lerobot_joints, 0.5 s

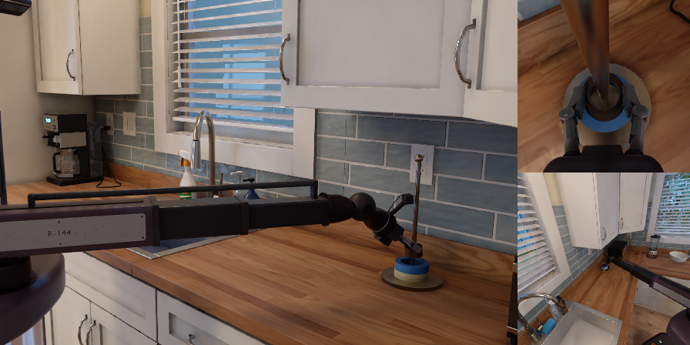R joints -17 183 187 1 -37 0, 1012 295 97, 76 24 -60, 29 -96 -1, 39. Torso joints 628. Camera 609 -1057 531, 0 98 -17, 100 1 1
{"j1.pos": -17.0, "j2.pos": 182.8, "j3.pos": 186.8, "j4.pos": 0.5, "j5.pos": -36.7, "j6.pos": -0.1, "grip.pos": 55, "t1.pos": 627.8}

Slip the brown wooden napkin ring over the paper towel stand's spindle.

{"j1.pos": -17.0, "j2.pos": 182.2, "j3.pos": 186.2, "j4.pos": 0.5, "j5.pos": -36.1, "j6.pos": -0.2, "grip.pos": 42, "t1.pos": 614.0}
